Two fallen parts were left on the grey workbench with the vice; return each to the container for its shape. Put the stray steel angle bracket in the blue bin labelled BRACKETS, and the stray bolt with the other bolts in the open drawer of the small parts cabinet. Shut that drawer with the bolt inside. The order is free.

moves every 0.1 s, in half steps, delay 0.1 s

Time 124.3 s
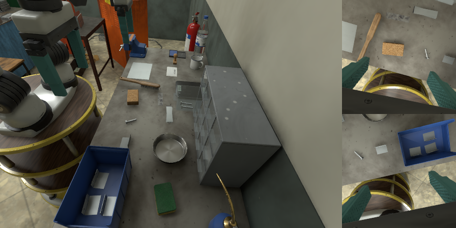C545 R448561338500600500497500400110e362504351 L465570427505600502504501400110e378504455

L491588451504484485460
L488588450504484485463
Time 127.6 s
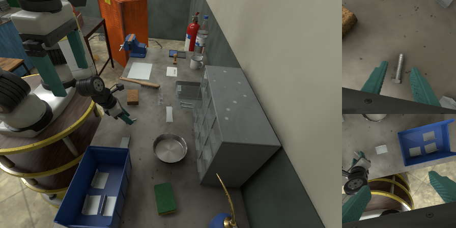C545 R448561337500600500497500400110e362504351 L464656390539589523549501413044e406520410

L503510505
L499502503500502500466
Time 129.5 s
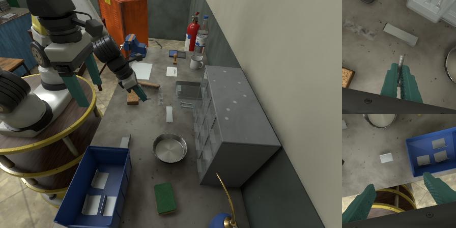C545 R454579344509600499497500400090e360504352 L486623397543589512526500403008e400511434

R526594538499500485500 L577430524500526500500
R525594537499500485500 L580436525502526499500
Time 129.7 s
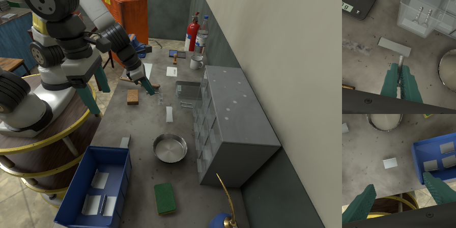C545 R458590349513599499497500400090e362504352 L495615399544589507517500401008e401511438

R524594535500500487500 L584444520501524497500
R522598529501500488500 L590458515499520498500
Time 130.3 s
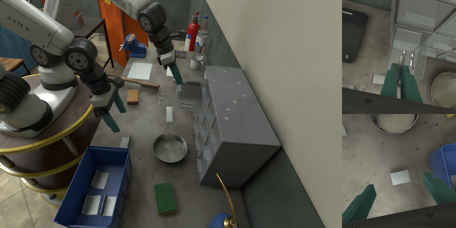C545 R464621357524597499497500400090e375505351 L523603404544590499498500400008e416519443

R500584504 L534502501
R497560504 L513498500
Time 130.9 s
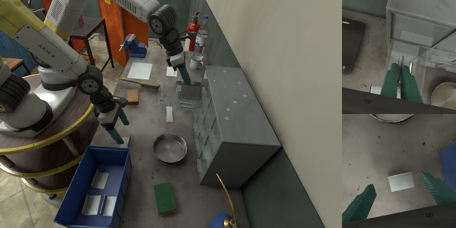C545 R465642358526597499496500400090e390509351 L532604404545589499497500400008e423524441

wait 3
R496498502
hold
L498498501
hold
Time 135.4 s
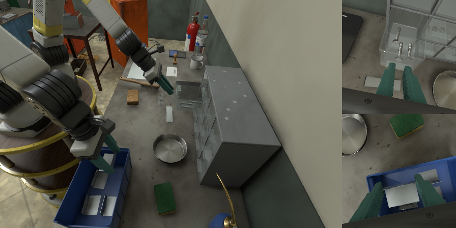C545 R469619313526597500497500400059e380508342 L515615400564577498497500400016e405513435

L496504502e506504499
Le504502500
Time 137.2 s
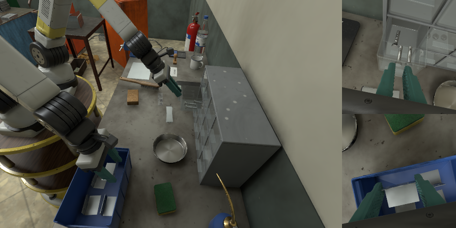C545 R469634312526597499497500400059e387511338 L525617400564577498497500400016e413517435

R498582501 L570498501
R498568501 L565498501
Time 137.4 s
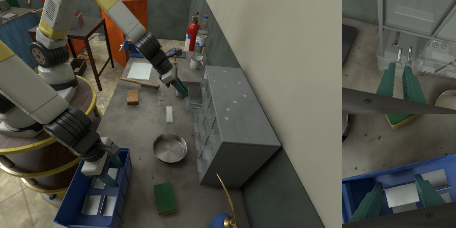C545 R469644312526597499497500400059e392514335 L533617399564577498497500400016e418521435

R496548502 L552498501
R496530502 L538498501
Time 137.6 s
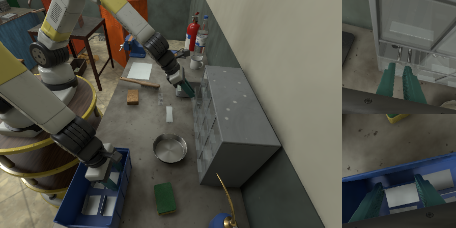C545 R469651312526597499497500400059e397517332 L541617399564577498497500400016e424525435

R498518501 L528496502
R498512501500500500512 L516496501
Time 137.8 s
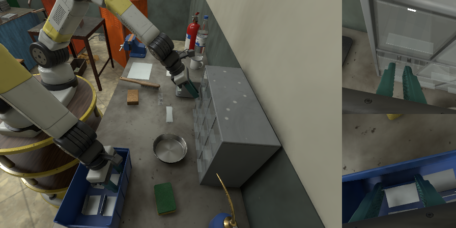C545 R469654312526596499497500400059e399519331 L545617399564577498497500400016e427528436

R498506501 L505498502
hold
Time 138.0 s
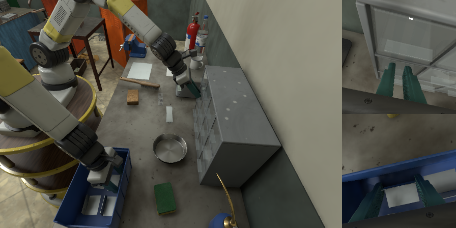C545 R469656312526597499497500400059e400520330 L546616399564577498497500400016e428529436

hold
R499498503
hold
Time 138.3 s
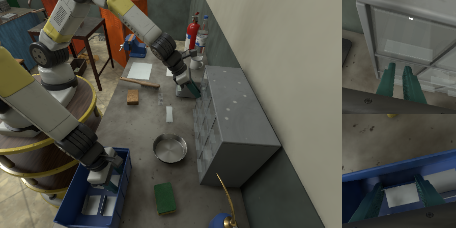C545 R469656312526597499497500400059e401520330 L546616399564577498497500400016e429529436

hold
hold
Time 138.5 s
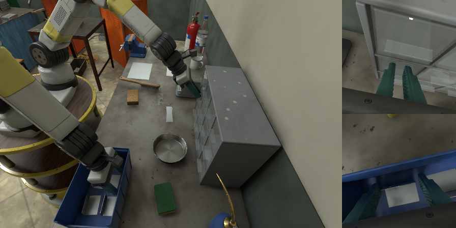C545 R469656312526597499497500400071e401520330 L546616399564577498497500400016e429529436

hold
R498486501 L490496503
R498472501 L479492502501500497540
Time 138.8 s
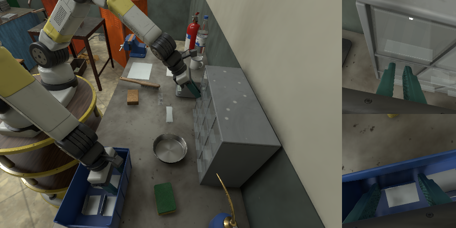C545 R469656312526597499497500400071e401520330 L546616399564577498497500400016e429529436

R496446502 L456484502499500498540
R496424502 L437476503500500500540
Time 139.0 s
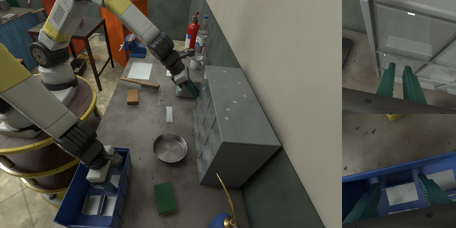C545 R469652312526597499497500400071e399518331 L543616399564577498497500400016e427528435

R497406504 L422468506500500500540
R499400503500500500539 L417466504500500500540e439456517
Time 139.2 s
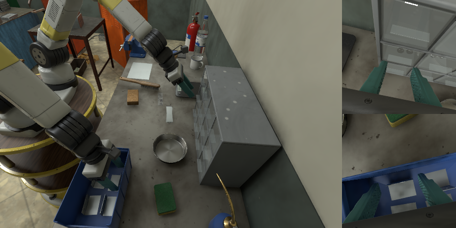C545 R469642312526596499497500400071e394515334 L535613399564576498497500400055e421523436

R499396503 L421468504500500500540
R499398503 L432474503500500500540
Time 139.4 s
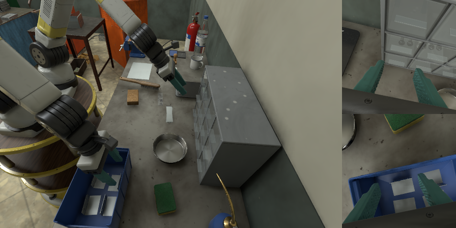C545 R469631312527596499497500400071e388511338 L526609400565576498497500400056e414518437

R498406501 L453482504501500502540
R498418501 L471488501501500502540
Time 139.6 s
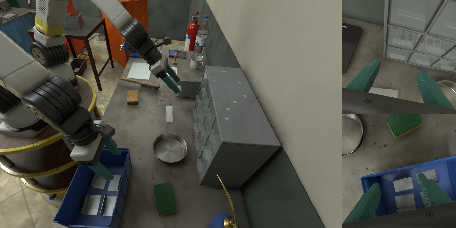C545 R469620312527596499497500400071e382509341 L520606400565576498497500400081e407514439

R499440503 L487494502
R498464501
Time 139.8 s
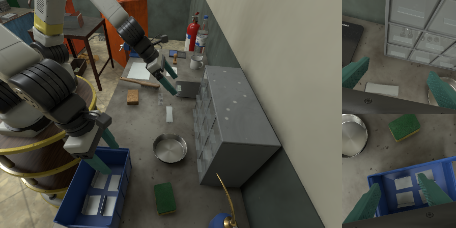C545 R469611312526596499497500400071e378507343 L517605400565576498497500400110e405513440

R498484501 L496500502
hold
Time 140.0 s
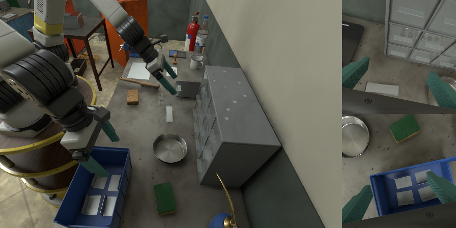C545 R469608312526596499497500400110e376507343 L517605400564576498497500400110e405512440

hold
hold
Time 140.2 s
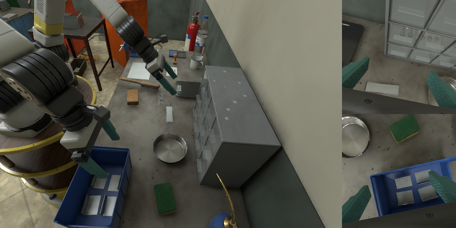C545 R469608312526596499497500400110e376507344 L517605400564577498497500400110e405512440

hold
hold
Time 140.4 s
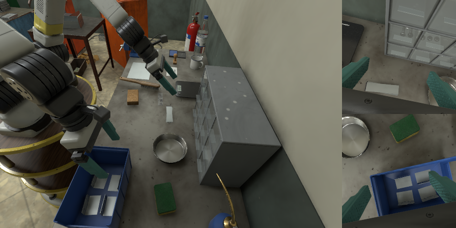C545 R469608312526596499497500400110e376507344 L517605400564577498497500400110e405512440

hold
hold
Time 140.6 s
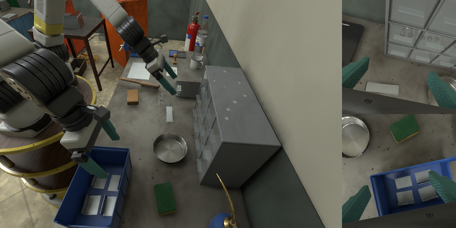C545 R469608312526596499497500400110e376507344 L517605400564577498497500400110e405512440

hold
hold
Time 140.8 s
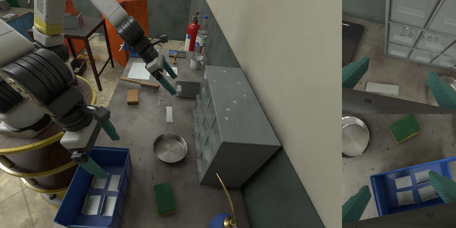C545 R469608312526596499497500400110e376507344 L517605400564577498497500400110e405512440

done
